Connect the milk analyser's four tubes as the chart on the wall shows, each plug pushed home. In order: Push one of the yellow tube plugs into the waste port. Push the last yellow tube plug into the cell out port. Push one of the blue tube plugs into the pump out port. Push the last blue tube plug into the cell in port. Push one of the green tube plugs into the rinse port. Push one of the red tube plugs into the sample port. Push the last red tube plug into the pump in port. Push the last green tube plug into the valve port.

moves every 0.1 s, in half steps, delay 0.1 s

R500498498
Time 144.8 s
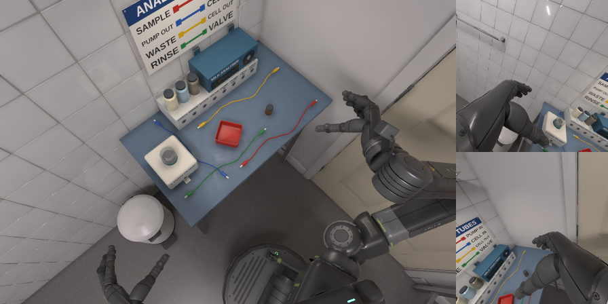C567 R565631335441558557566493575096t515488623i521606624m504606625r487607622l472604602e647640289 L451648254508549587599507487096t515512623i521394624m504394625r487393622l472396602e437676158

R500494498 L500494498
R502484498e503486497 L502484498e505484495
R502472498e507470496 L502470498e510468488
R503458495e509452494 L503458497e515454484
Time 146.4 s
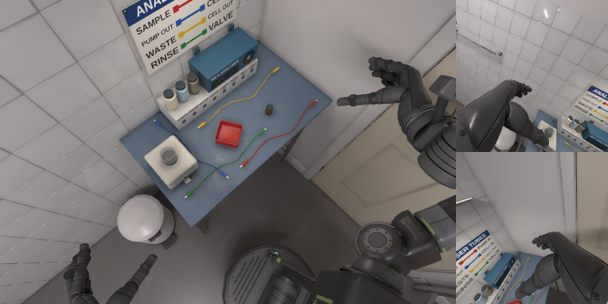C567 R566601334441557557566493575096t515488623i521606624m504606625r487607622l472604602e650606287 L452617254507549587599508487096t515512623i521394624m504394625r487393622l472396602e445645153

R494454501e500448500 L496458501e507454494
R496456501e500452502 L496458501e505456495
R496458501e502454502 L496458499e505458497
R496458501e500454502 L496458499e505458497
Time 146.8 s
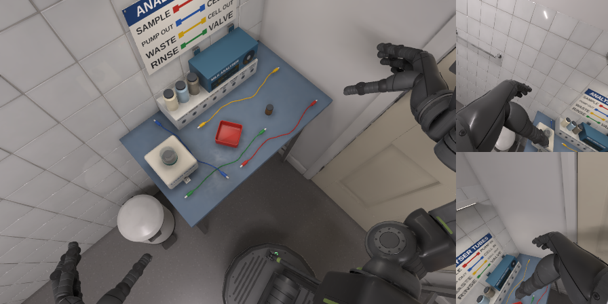C567 R566592334441558557566493575096t515488623i521606624m504606625r487607622l472604602e650595287 L452608254508549587599507487096t515512623i521394624m504394625r487393622l472396602e446635152

R496462501e501456504 L496464501e503460495
R496468501e501460506 L496472501e503464493
R496482501e501472506 L496482501e503476495
Re501488504
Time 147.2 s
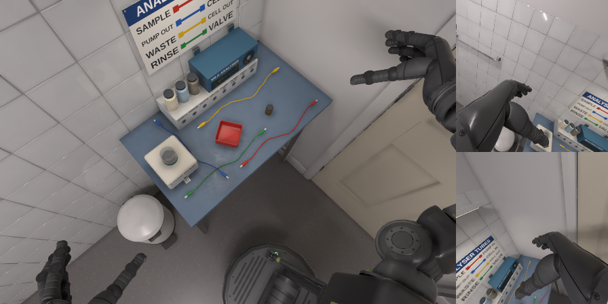C567 R565585334441558557566493575096t515488623i521606624m504606625r487607622l472604602e650587287 L452602254508549587599507487096t515512623i521394624m504394625r487393622l472396602e447628151

hold
hold
hold
hold
hold
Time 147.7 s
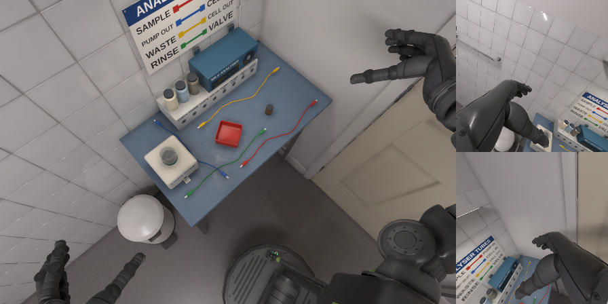C567 R565585334441558557566493575096t515488623i521606624m504606625r487607622l472604602e650585288 L452601254508549587599507487096t515512623i521394624m504394625r487393622l472396602e447627150

Ri499500500m500495500r500499500
Ri497500500m500471496r500482501l500495503
Ri495500500m501446477r501452490l503467506
Ri495500500m502447460r502437461l507440489
Rm502468455r502455449l507442460
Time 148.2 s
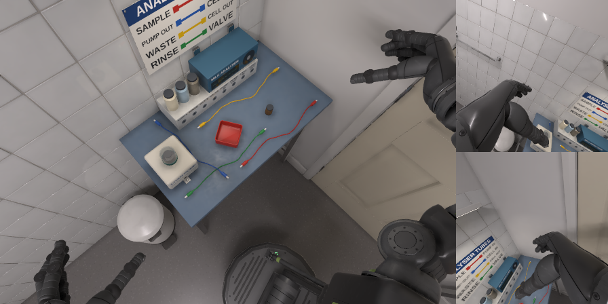C567 R565585334441558557566493575088t515488623i518605624m504576620r488585622l472595607e650585288 L452601254508549587599507487096t515512623i521394624m504394625r487393622l472396602e447626150

Rr501481459l502469454
Rm500499489l500494469
Rm500499496r501500496l501502489
Rr501500498l500501497
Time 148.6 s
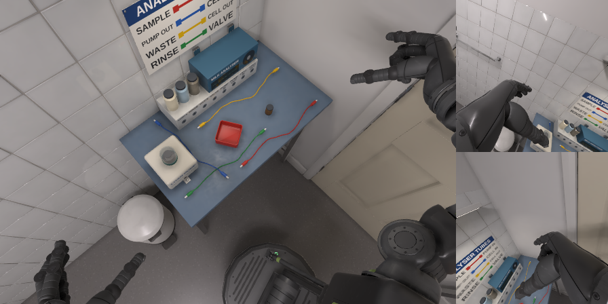C567 R565585334441558557566493575072t515488623i515605624m506544576r489539571l478538564e650585288 L452601254508549587599507487096t515512623i521394624m504394625r487393622l472396602e447626150

Rr501500498l501500498
Rr500501496
hold
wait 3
Li498500500m500512501r500507501l500501500
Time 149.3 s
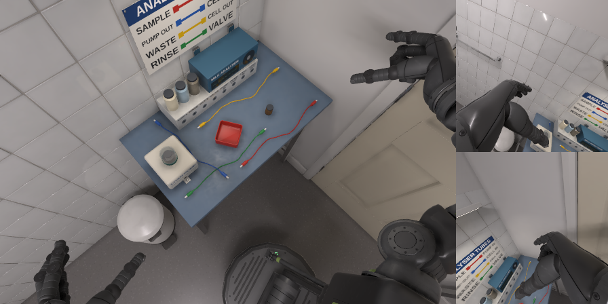C567 R565585334441558557566493575072t515488623i515605624m506543574r490541566l479539560e650585288 L452601254508549587599507487096t515512623i521394624m504394625r487393622l472396602e447626150

Li496500500m500543488r500533498l502518507
Li495500500m502559464r502561474l505549500
Lm502545454r502555453l507563475
Li498500500m502520465r504532452l505544455
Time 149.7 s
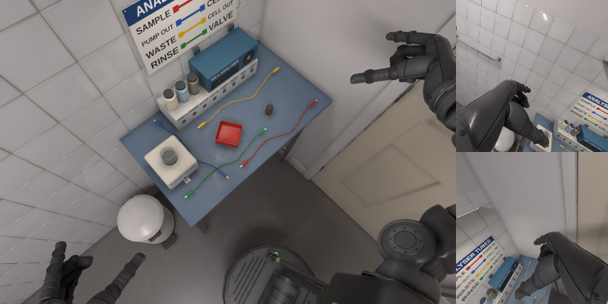C567 R565585334441558557566493575072t515488623i515605624m506543574r490541566l479539560e650585288 L452601254508549587599507487076t515512623i517395624m505446603r486443609l473431608e447626150

Lm501505484r502506471l503516461
Lm500502493r500501488l501501481
Lm500500495r500500494l501500493
Lm500500497l501500495
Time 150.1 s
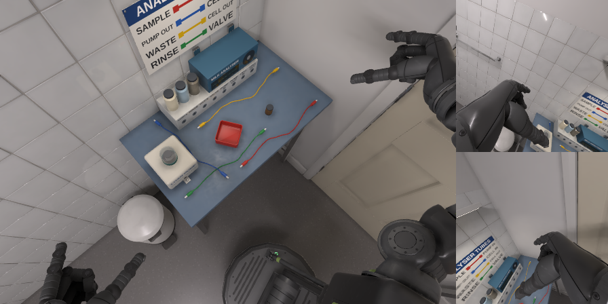C567 R565585334441558557566493575072t515488623i515605624m506543574r490541566l479539560e650585288 L452601254508549587599507487071t515512623i516395624m506457576r490460569l478461564e447626150

Ll501500498
Ll500500499
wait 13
Rt500504501i500491502 Lt500496501i500503501
Rt500509502i500485502 Lt500491501i500509501
Rt500511501i500484497 Lt500489501i500511501
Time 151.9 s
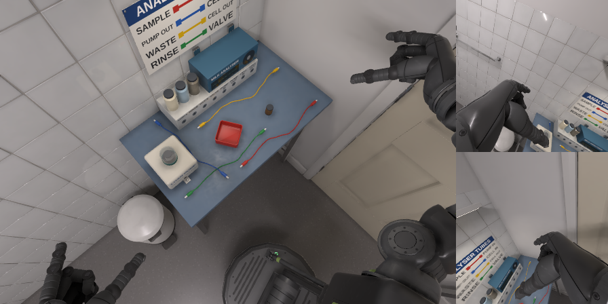C567 R565585334441558557566493575070t515488623i515604624m506543574r490541566l479539560e650585288 L452601254508549587599507487070t515512623i516395624m506457574r490460566l479461560e447626150

Rt500512500i500488493 Lt500488500i500512500
Rt500510496i500490485 Lt500489496i499512491
Rt500510491i501489486 Lt500488489i500513485
Rt500512483i501490490 Lt501488483i501511484
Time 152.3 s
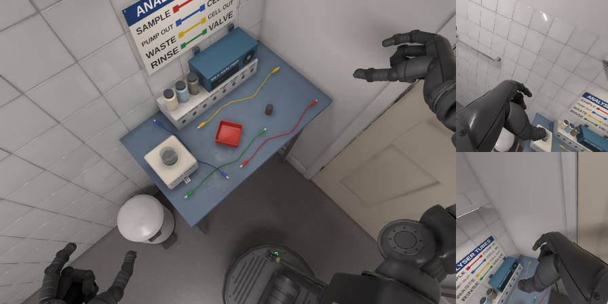C567 R565585334441558557566493575046t515503624i515583618m506543574r490541566l479539560e650585288 L452601254508549587599507487047t515497624i515412624m506457574r490460566l479461560e447626150

Rt500510486i501490496 Lt500491486i501510490
Rt501511490i501491499 Lt500490491i501511496
R496496499t501510497i501495500 L496500499t501490497i501510499
Rt502510499i501495500 Lt502489499i501505500
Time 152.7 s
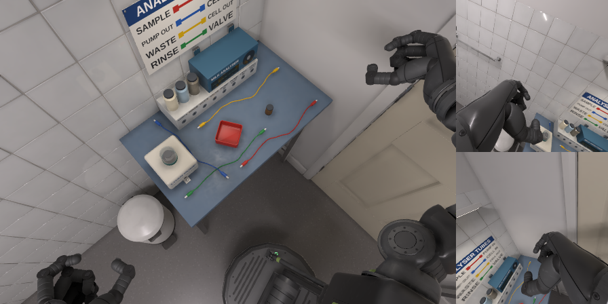C567 R565585334441558557566493575025t516517608i517570608m506543574r490541566l479539560e650585288 L452601254508549587599507487026t516483607i516427608m506457574r490460566l479461560e447626150

Rt500504499i500497498 Lt501491500i500505500
Rt500510496i502486493m500500498r500500498l500501498 Lt500498500i501503499l500500499
Rt500498500i500498500m500501500r500499500l500501500 Lt500493497i502513494m500500498r500499498l501499498
Rt501501501m500500501r500500501l500500501 Lt500502500i500502500m500499500r500499500l501500500
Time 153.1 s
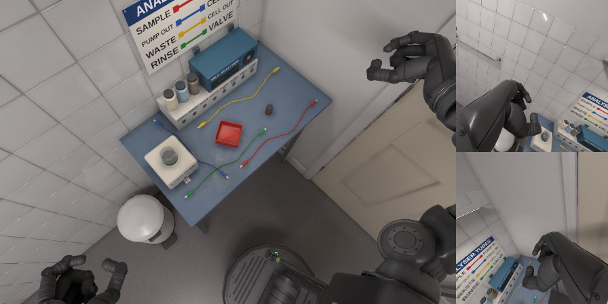C567 R565585334441558557566493575012t517527606i518564606m506543574r490541566l479539559e650585288 L451601254508549587599507487011t517472606i517434608m506457574r490460566l478461560e447627150

Rt500500501i499503503r500500501l500499501 Lt500499501m500500501r500500501
Rt501512496i502489495m500500498r500500498l500500498 Lt501494498i501504499m500499500r500501500l500500499
Rt500501500i500501500m500501500r499500500l501500500 L498500500502500498500t500500501i499498501m500500501r500500501l499500500
Rt500499501 L503502503503502495500t500501500l500499500
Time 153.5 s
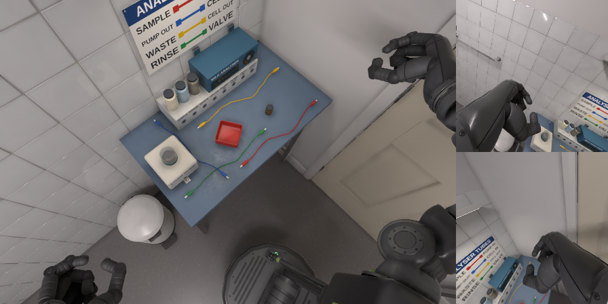C567 R565585334441558557566493575007t517530605i518561606m506543574r490540566l479539559e650585288 L451601254508549587599507487007t517470606i518438607m506456574r490460566l479461560e447627150

Rm500500502r500500501l500500501 L512504508506506488500i499496502m500500501l500500501
L521508512508512482500e500512500
L532510515512516473500e501512494
L541512518516520462500e501520496
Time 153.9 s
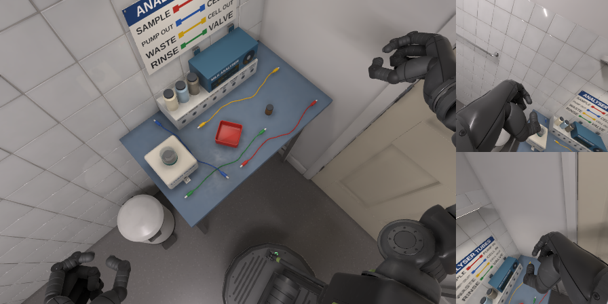C567 R565585334441558557566493575010t517530606i518564607m506544575r490540566l479539560e650585288 L454602255514545588599501484009t517470606i518436608m506456575r490460567l479461560e447628151

L553508519520524451500e501524496
L561508517522528442500e502534498
L569500513524530431500e503534493
L571492507525532419500e505538493
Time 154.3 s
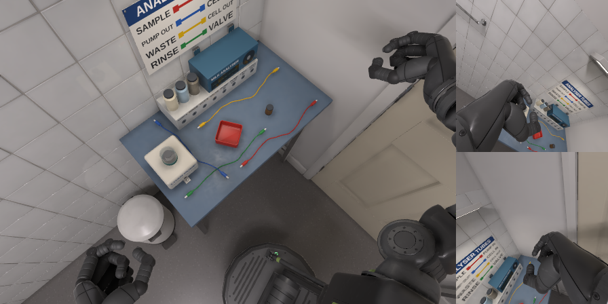C567 R565585334441558557566493575010t517529606i518564607m506544575r490540566l478539560e650585288 L465603259539526588591475468009t517470606i518436608m506456575r490460567l478461560e447632150

L570478501525532408500e504542491
L562468492524534398500e508544488
L549456483526534386500e511548485
L531444475524534376500e513552483
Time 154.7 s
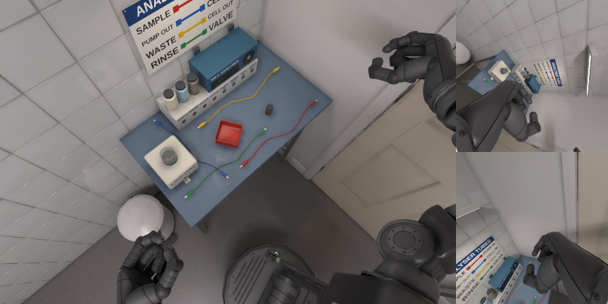C567 R565585334441558557566493575010t517529606i518564607m506544575r490540566l478539560e650585288 L480599259559482578554437444009t517470606i518436608m506456575r490460567l478461560e448640148

L507440468519534367500e513556487
L481436461518536359500e515556486
L452444458516536353500e519556483
L421456458517534347500e522556481
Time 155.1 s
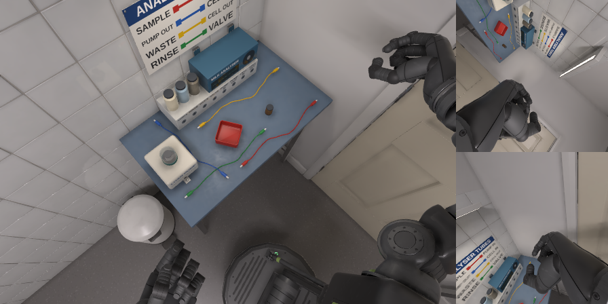C567 R565585334441558557566493575010t517529606i518564607m506544575r490540566l478539560e650585288 L482585253533428561477432431009t517470606i518436608m506456575r490460567l478461560e451650146

L395476460516534343500e527558482
L375504464516534343500
L362536467515534339500
L359568472518530340500
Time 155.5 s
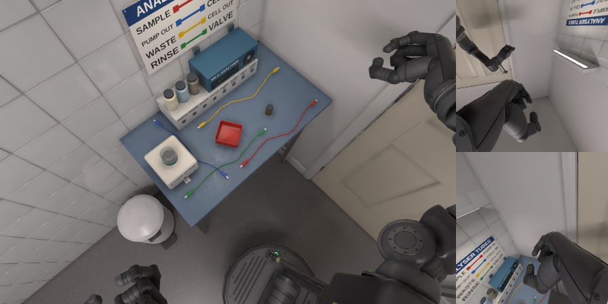C567 R565585334441557557566493575010t517529606i518564607m506544575r490540566l478539560e650585288 L461579245462425553420498440009t517470606i518436608m506456575r490460567l478461560e455660141

L363598473518526340500
L376626476519520344500
L397650478517514349500
L419668479516506353500
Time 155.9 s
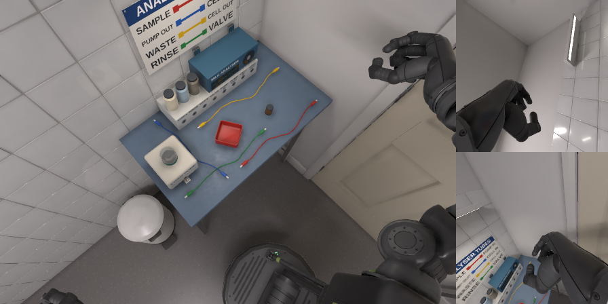C567 R565585334441558557566493575010t517529606i518564607m506544575r490540566l478539560e650585288 L433599240421487560455579458009t517470606i518436608m506456575r490460567l478461560e461668136

L446676477514500362500e534536478
L472678476511496366500e532530477
L496672472509492377500e531524475
L516662470503488387500e530520477
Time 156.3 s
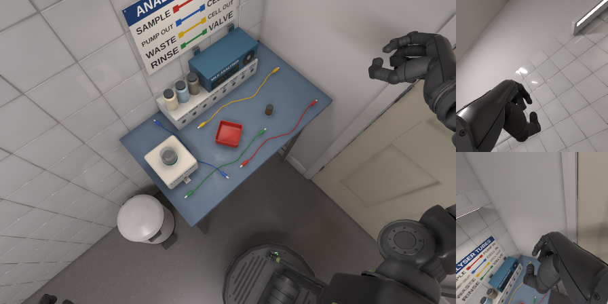C567 R565585334441558557566493575010t517529606i518564607m506544575r490540566l478539560e650585288 L423635236442550565539586468009t517470606i518436608m506456575r490460567l478461560e468676131

L531650466499484396500e528518479
L541632464495484405500e524514480
L547614465493484415500e523512483
L550596466492484428500e519508483
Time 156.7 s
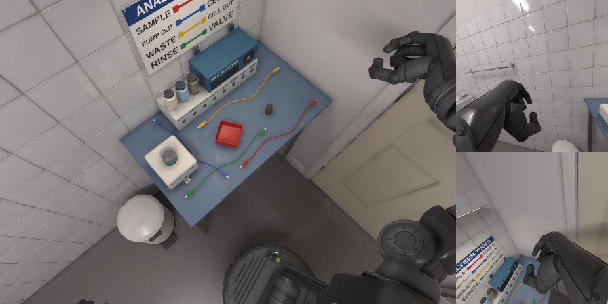C567 R565585334441557557566493575010t517529606i518564607m506544575r490540566l478539560e650585288 L430665229484576563589539475009t517470606i518436608m506456575r490460567l478461560e474680127

L549578471490486439500e517508486
L543562474491490451500e514506489
L534544478491492461500
L527534484494494473500
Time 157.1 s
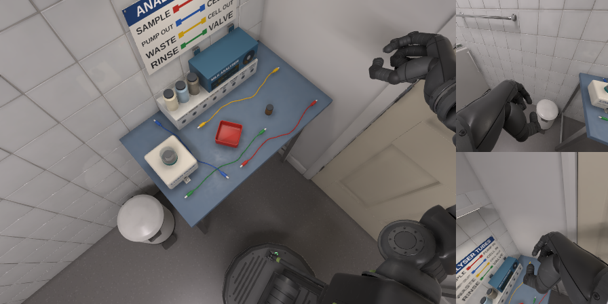C567 R565585334441557557566493575010t517529606i518564607m506544575r490540566l478539560e650585288 L441682223512580559599497484009t517470606i518436608m506456575r490460567l478461560e478681124

L514518491496496482500
L505508497
hold
L498500500
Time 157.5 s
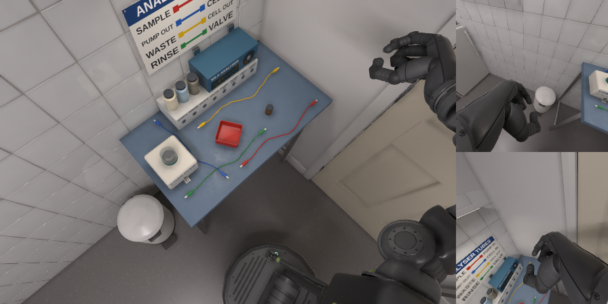C567 R565585334441557557566493575010t517529606i518564607m506544575r490540566l478539560e650585288 L445687220522579557598483487009t517470606i518436608m506456575r490460567l478461560e479682123

hold
L498500500
hold
R495502503500498500500
R490504508498496500500
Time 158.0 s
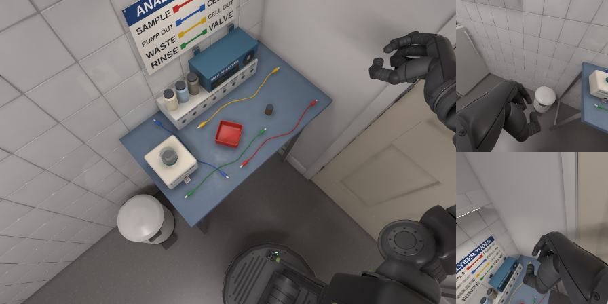C567 R565585334441557557566493575010t517529606i518564607m506544575r490540566l478539560e650585288 L445687220522579557598483487009t517470606i518436608m506456575r490460567l478461560e479682123

R485508514496494501500
R480512521494490501500e496518530
R475518524494488501500e495528540
R470524529493484504500e492536549
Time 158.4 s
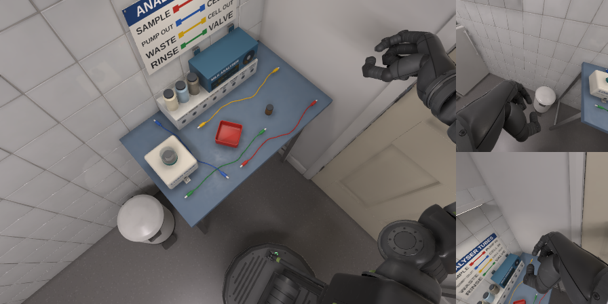C567 R562587337438558552562496579010t517529606i518564607m506544575r490540566l478539560e649587291 L445687220522579557598483487009t517470606i518436608m506456575r490460567l478461560e479682123

R462530533491482504500e489540552
R457534536489478505500e484548559
R449542538489476505500e479554562
R441548540487474505500e474562567
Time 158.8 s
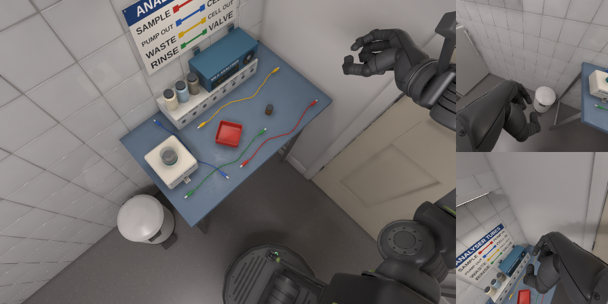C567 R555593343430560540551503586010t517529606i518564607m506544575r490540566l478539560e647594301 L445687220522579557598483487009t517470606i518436608m506456575r490460567l478461560e479682123

R433554540487472505500e466566569
R426560537487472505500e460572568
R420568534489470505500e454582568
R412576530489470505500e445590566
